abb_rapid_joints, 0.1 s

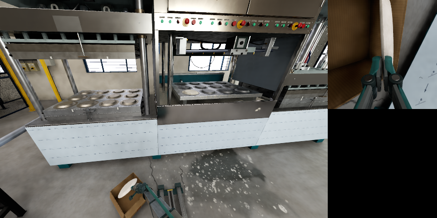R joints -24 51 153 166 72 -20 1, 711 382 250, 47 57 -67, 42 52 74, 2. Torso joints 399. Base. Camera 46 158 1421, 89 -11 -43, -13 -99 0
MoveAbsJ [-24.4,51.4,152.8,166.1,71.6,-20.3,1.2], vmax, fine, tool0;
g_MoveTo 1.5;
Set_torso [398.7];
Set_base [0.0,0.0,0.0];

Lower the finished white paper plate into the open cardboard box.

MoveAbsJ [-24.7,48.9,174.1,187.2,77.9,-19.4,-5.4], vmax, fine, tool0;
g_MoveTo 0.1;
Set_base [0.2,0.0,0.0];
